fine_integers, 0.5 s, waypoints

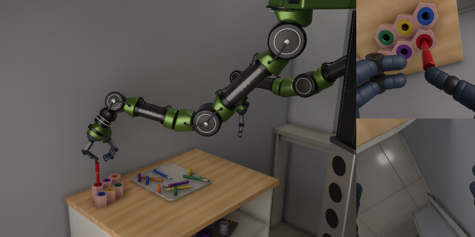R 639 131 150, 28 15 -95, 95 10 30, 126, tips 0 -75 146, 12 73 147, -12 73 147. L 373 800 160, 1 0 -100, -8 100 0, 19, tips 0 18 129, 12 -18 131, -12 -17 131. Base. Camera -1053 940 781, 91 -28 -31, -30 -96 1
63939,13099,15001,19802,22472,4552,12610,0,-7486,14563,1152,7341,14706,-1151,7341,14706,37286,80028,15983,-1305,31333,-34,1855,0,1834,12950,1151,-1770,13091,-1152,-1693,13091,0,0,0

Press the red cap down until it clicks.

63930,13089,15021,19799,22469,4564,12610,0,-7468,14575,1151,7327,14686,-1151,7327,14686,37246,79951,13948,-1302,31343,-58,1835,0,1842,12944,1152,-1753,13093,-1152,-1689,13088,-2,7,2
